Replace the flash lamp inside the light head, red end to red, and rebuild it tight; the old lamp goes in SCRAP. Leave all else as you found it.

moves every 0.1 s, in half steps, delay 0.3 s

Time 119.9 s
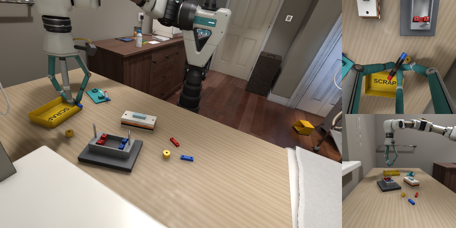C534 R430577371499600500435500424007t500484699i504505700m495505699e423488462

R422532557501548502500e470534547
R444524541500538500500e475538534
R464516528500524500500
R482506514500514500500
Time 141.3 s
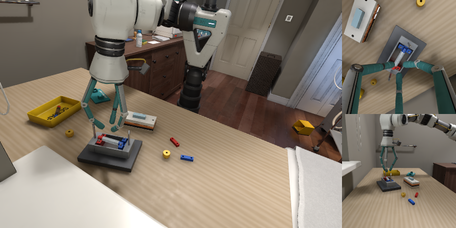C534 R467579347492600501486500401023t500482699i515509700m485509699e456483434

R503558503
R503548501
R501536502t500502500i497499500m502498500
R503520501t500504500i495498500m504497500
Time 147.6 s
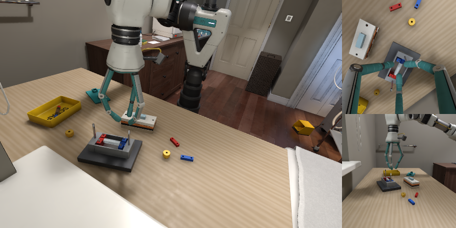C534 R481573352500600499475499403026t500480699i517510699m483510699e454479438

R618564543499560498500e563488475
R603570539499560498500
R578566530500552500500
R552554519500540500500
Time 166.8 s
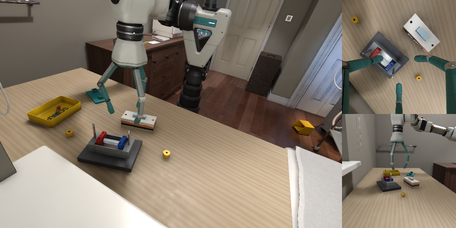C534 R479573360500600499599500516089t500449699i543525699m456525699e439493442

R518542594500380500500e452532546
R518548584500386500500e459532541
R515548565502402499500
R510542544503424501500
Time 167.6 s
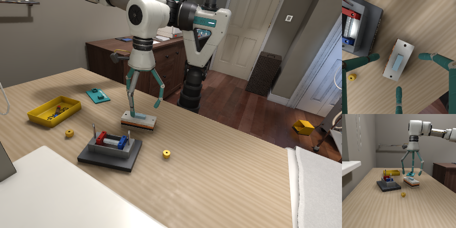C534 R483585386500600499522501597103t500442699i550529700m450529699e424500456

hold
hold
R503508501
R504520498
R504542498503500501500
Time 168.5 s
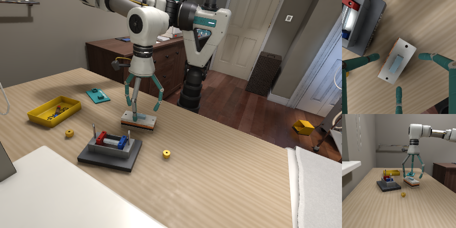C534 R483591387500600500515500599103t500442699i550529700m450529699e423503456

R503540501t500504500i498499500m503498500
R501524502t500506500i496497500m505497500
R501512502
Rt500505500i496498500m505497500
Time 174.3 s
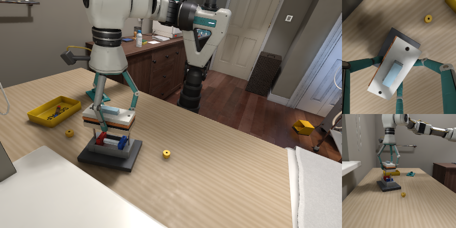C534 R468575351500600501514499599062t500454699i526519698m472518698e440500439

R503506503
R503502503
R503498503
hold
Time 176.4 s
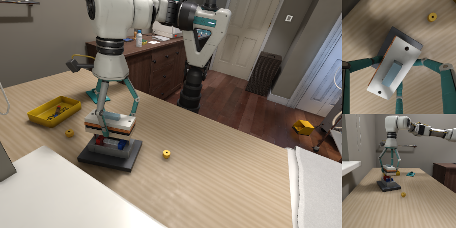C534 R468581352500600496513504599062t500453699i527518698m472517699e437503442

hold
R505498502503500501500
R504498498506500500500
R503498497508500499500
R503498497508500499500
hold
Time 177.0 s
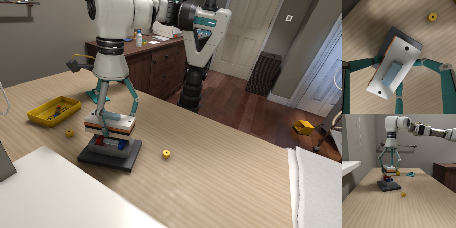C534 R468581352500600496513504599062t500453699i527518698m472517699e437503442

hold
hold
hold
R501490497504498498500
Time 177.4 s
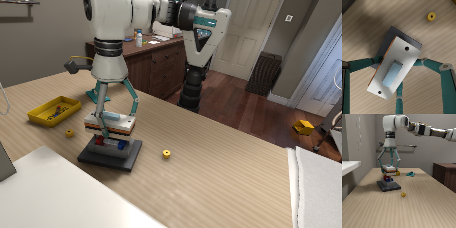C534 R468581352500600500513500599062t500453699i527518698m472517698e440503439

R498484496507498497500
R498486494509500496500
R498488496508500499500
R499492498e519498483
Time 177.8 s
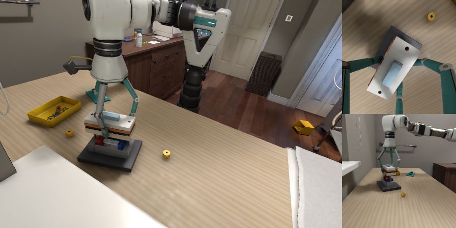C534 R468580352501600502512498599062t500453699i526518698m472517699e440504439

R497494499
R500496500
R504496498
R507496497
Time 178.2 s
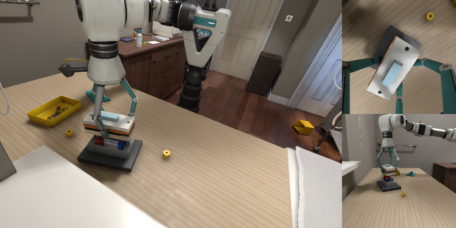C534 R468580351502600507512493599062t500453699i526518698m472518699e443504436

R510496498
R512494497
R512492497
R510492498
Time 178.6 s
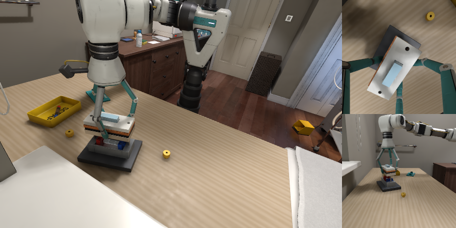C534 R468581351502600507512493599062t500454699i526518699m472518699e444504436

R506492498
R502492499
R500494500
R501494502496500500500
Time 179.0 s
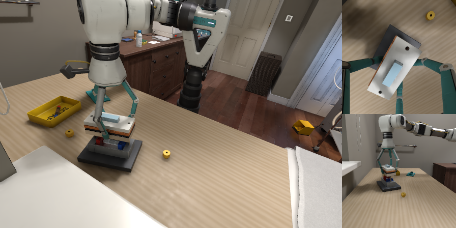C534 R468581351501600507513493599062t500454699i527518699m472518699e444504436

R503494503492500501500
R504494505490500502500
R505492507490500502500
Rt500534493i494478496m502480497
hold
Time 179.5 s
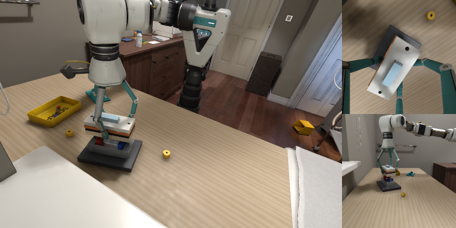C534 R468581351502600506513494599062t500453699i527518699m472518699e443504437

hold
hold
R505496502
R505500502
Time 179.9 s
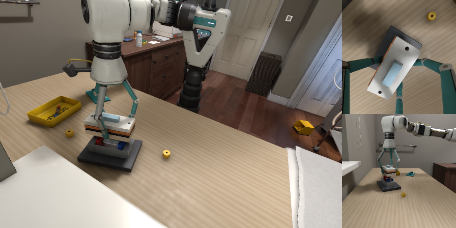C534 R468582352501600502513498599062t500453699i527518699m472518699e440504439

R505510502
R505520502
R503526501
R503530501e502518495
R503526503e503516492
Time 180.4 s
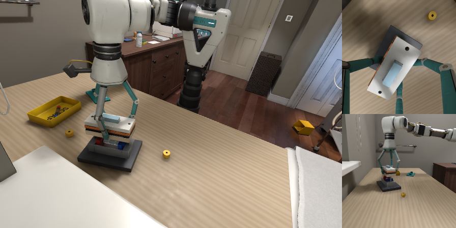C534 R468583352501600502513498599062t500453699i527518699m472518699e440504439

R505522502e504512494
R505514502
R505508502
R503502503
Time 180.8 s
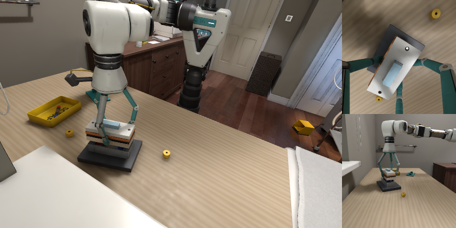C534 R468588352501600502513498599062t500453699i526518699m471518699e440507438

hold
hold
hold
R504498500500498500500t500518498i495491499m502493499
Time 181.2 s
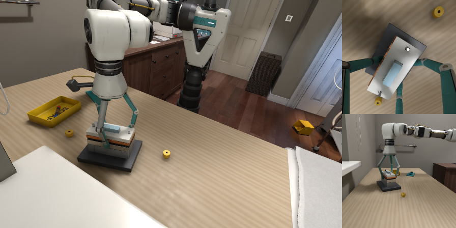C534 R468591352501600502513498599062t500453699i527518699m472518699e440508438

Rt500499500i500500501m501500500
Ri501500500m499500500
R503498503t500498500i502499500m498500500
Rt500498500i502500499m497500500
Rt500498500i503500500m496500500
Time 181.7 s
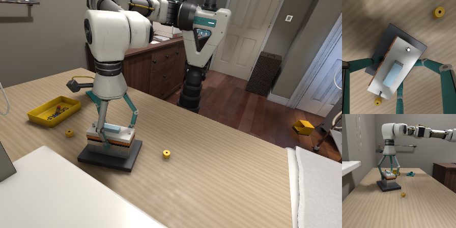C534 R468591351501600502512498599064t500452699i527520700m472519699e440508438

Rt500492500i513505500m486506500
Rt500488500i523509500m482509500
Rt500489500i519508500m484508500
Rt500495500i510504500
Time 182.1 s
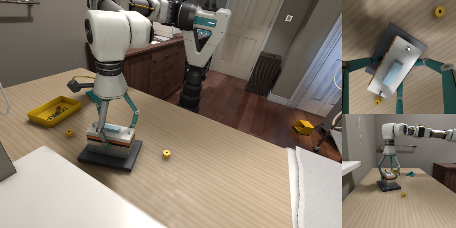C534 R469591352501600502512498599070t500449699i530521699m468520699e440508438

Rt500501500i502501500
Rt500503500
R503492501t500504500
R503484501
R503466501
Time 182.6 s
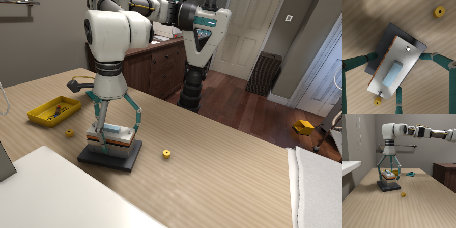C534 R468591352501600502512498599106t500439699i551529699m450529699e440508438

R503446501
R505420502t500506500i495497500m505497500
R512400502t500511500i490494500m510494500e511452500
R535400500t500512500i489494500m511494500
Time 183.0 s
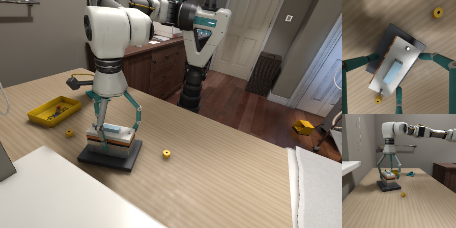C534 R468589352501600502512498599104t500442699i551529699m450529699e440507438

R570416496500496500500t500512500i489494500m511494500
R604446493500490500500t500512500i490494500m510494500
R622476492500486500500t500512500i490494500m510494500e554488464
R630502493498482501500t500512500i490494500m510494500e557496461
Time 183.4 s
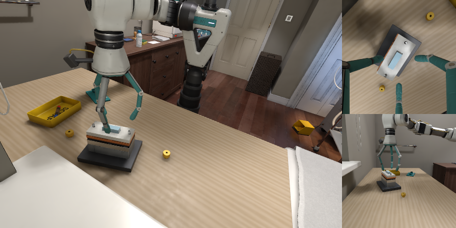C534 R471574352501600501512498599080t500454699i540523699m460523699e441501439

R630522493498480501500t500512500i490494500m510494500
R623544494498480501500t500505500i495497500m505497500
R612566494498480501500t500506498i492495498m508495498
R592578496498480501500t500502500i498499500m501499500
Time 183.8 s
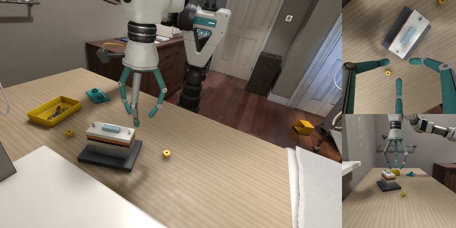C534 R490571350501600501504499600049t500470699i528516699m473516699e449497434

R566584498498480501500t500501500i498499500m502499500e533546475
R541574500499482498500t500509498i488494497m511494497e518540486
R522556501499486498500t500501501i499500501m501500501
R512536502t500504499i495497499m505497499
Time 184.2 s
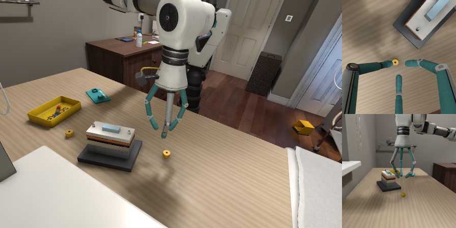C534 R507581349500600501493499600035t500476699i521512699m479512699e458502428

Rt500496502i505503502m495503502
hold
Rt500497501
hold
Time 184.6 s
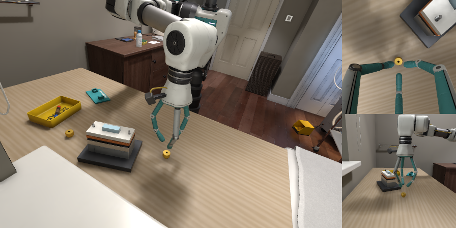C534 R510590349500600501486500599024t500481698i516509698m485509698e460507426

R501498502
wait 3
R500498500
hold
hold
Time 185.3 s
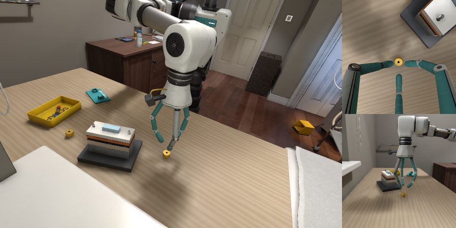C534 R510591349501600500485500599031t500478699i519511699m481511699e460508426

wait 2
R503510501499500503500
R504522500
R504542500
R504554500
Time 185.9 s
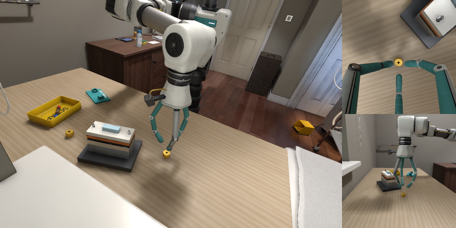C534 R510591349501600500485500599031t500478699i519511699m481511699e460508426

R503554501
R503542501t500503500i498498500m502499500
R503526503t500505500i496497500m504498500
R503512501
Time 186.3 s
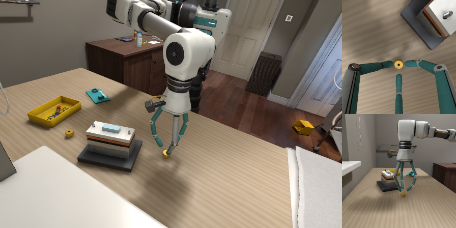C534 R510597349500600500485500599031t500478699i519511699m481511699e460511426

R503504501t500505500i496498500m504498500
Rt500505500i496498500m504498500
Rt500501500i498499500m501499500
Rt500507497i490494496m510494496
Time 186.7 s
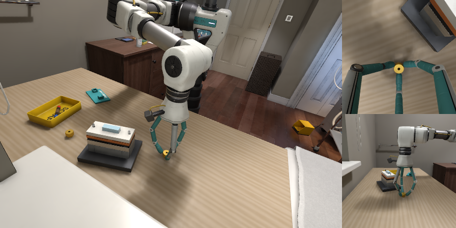C534 R510602349500600500485500599023t500482699i516509699m484509699e461514426

Rt500515494i481489492m518489492
Rt500519493i476486489m523486490
hold
hold
R501486502500498500500e504490498
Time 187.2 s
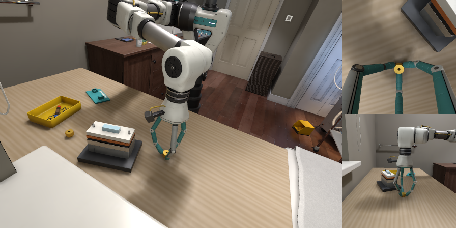C534 R510603349500600500485500599019t500484699i514508699m486508699e461514425

R498472501500494500500
R489444500498490501500
R478420499500486500500
R455398497500482500500
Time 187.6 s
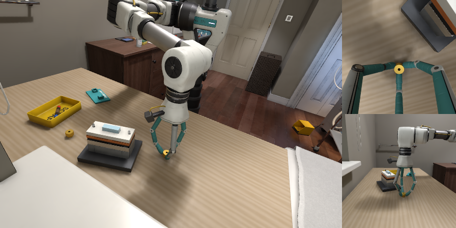C534 R510603349500600500485500599018t500485699i513508699m486508699e461514426

R436390497500480500500e473450518
R415390495500478500500e467448525
R400400495501480502500
R396418494501480502500
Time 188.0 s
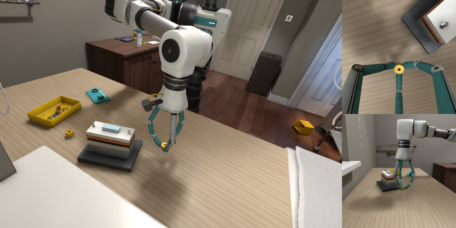C534 R507592349500600500479500598018t500485699i513508699m486508699e458509427

R400442495501480502500
R422470496500484500500
R451492497500488500500
R476502499
